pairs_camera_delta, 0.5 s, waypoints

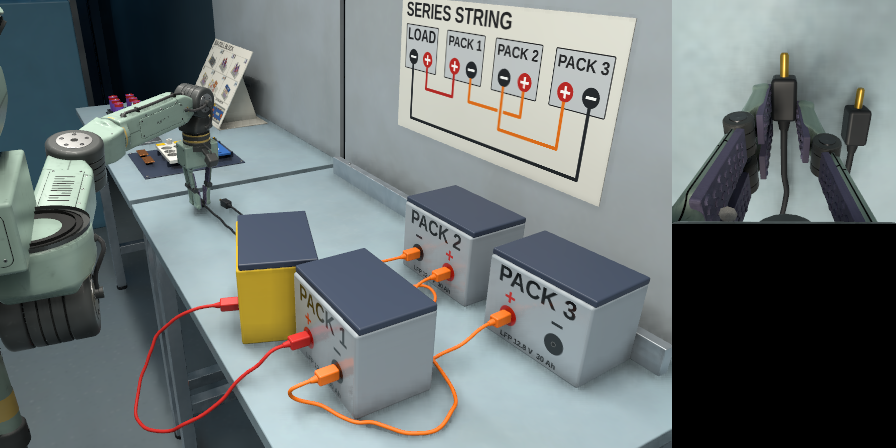R -332 -64 1435, -5 88 48, 79 -26 56, 17. Base. Camera 577, 0 -91 -42

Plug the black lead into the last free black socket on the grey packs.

position x=+0 y=-53 z=-26 grip=-8 | base forward=+0 left=+0 turn_left=+0.0
